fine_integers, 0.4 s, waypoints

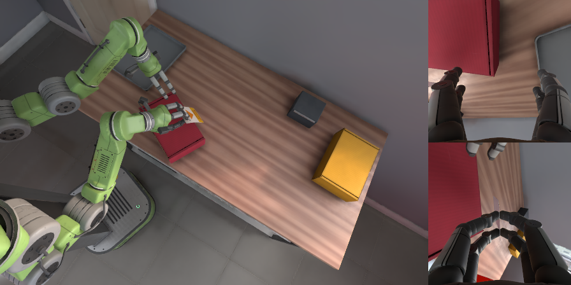R 569 -127 191, 76 -10 -64, 63 -8 77, 0, tips 18 -6 144, 18 6 145, -18 6 146, -18 -6 145. L 612 62 135, 17 -21 -96, 17 97 -18, 126, tips 18 74 146, 18 -74 147, -18 -74 146, -18 74 146. Base. Camera 384 -423 947, 25 18 -95, 74 -67 7
56923,-12701,19135,17842,15723,7372,0,1830,-591,14440,1842,571,14524,-1842,570,14614,-1842,-567,14517,61237,6238,13544,2310,29302,-2906,12610,1837,7437,14628,1842,-7406,14673,-1842,-7390,14632,-1842,7359,14617,0,0,0

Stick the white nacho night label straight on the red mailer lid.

53024,-7978,15976,18081,15463,7135,0,1832,75,14135,1842,-758,13877,-1842,-1203,13632,-1842,470,14087,61239,6254,13541,2307,29307,-2892,12610,1838,7449,14673,1842,-7381,14690,-1842,-7381,14639,-1842,7367,14616,-10,12,2
